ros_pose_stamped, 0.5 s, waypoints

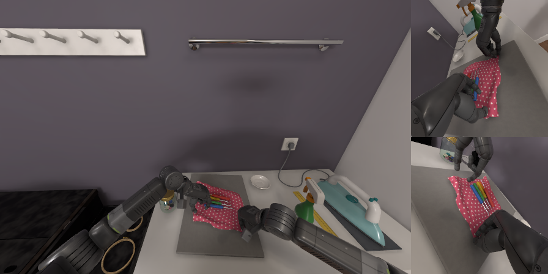R 432 -140 239, 0 0 -100, 90 44 0, 0, tips 15 39 124, 16 55 125, 7 44 74, -10 40 66, -21 39 59. L 485 39 280, -1 0 -100, -36 93 1, 20, tips 15 -23 124, 15 -71 125, 6 -44 74, -10 -41 66, -21 -39 59. Base. Camera 94 3 821, 89 4 -45, 4 -100 0
right_pose: {position: {x: 0.4317, y: -0.1395, z: 0.2385}, orientation: {x: -0.528, y: -0.849, z: 0.002, w: 0.000}}
right_gripper: {position: 0.0000}
right_thumb: {thumb_x: 0.0150, thumb_y: 0.0386, thumb_z: 0.1244}
right_index: {index_x: 0.0162, index_y: 0.0555, index_z: 0.1249}
right_middle: {middle_x: 0.0065, middle_y: 0.0436, middle_z: 0.0741}
right_ring: {ring_x: -0.0098, ring_y: 0.0398, ring_z: 0.0660}
right_little: {little_x: -0.0213, little_y: 0.0393, little_z: 0.0594}
left_pose: {position: {x: 0.4850, y: 0.0395, z: 0.2797}, orientation: {x: 0.185, y: -0.983, z: -0.002, w: 0.002}}
left_gripper: {position: 0.0198}
left_thumb: {thumb_x: 0.0147, thumb_y: -0.0228, thumb_z: 0.1244}
left_index: {index_x: 0.0150, index_y: -0.0715, index_z: 0.1254}
left_middle: {middle_x: 0.0063, middle_y: -0.0437, middle_z: 0.0743}
left_ring: {ring_x: -0.0096, ring_y: -0.0405, ring_z: 0.0660}
left_little: {little_x: -0.0209, little_y: -0.0395, little_z: 0.0592}
base: {forward: 0.0000, left: 0.0000, turn_left: 0.000}

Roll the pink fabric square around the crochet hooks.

right_pose: {position: {x: 0.4316, y: -0.1396, z: 0.2378}, orientation: {x: -0.528, y: -0.849, z: 0.004, w: 0.001}}
right_thumb: {thumb_x: 0.0151, thumb_y: 0.0395, thumb_z: 0.1238}
right_index: {index_x: 0.0159, index_y: 0.0544, index_z: 0.1248}
right_middle: {middle_x: 0.0065, middle_y: 0.0436, middle_z: 0.0734}
right_ring: {ring_x: -0.0098, ring_y: 0.0403, ring_z: 0.0667}
right_little: {little_x: -0.0211, little_y: 0.0393, little_z: 0.0594}
left_pose: {position: {x: 0.4807, y: 0.0379, z: 0.2680}, orientation: {x: 0.299, y: -0.954, z: -0.002, w: 0.001}}
left_gripper: {position: 0.0201}
left_thumb: {thumb_x: 0.0148, thumb_y: -0.0226, thumb_z: 0.1244}
left_index: {index_x: 0.0146, index_y: -0.0716, index_z: 0.1254}
left_middle: {middle_x: 0.0062, middle_y: -0.0439, middle_z: 0.0745}
left_ring: {ring_x: -0.0097, ring_y: -0.0414, ring_z: 0.0655}
left_little: {little_x: -0.0207, little_y: -0.0395, little_z: 0.0593}
base: {forward: 0.0001, left: 0.0000, turn_left: 0.000}
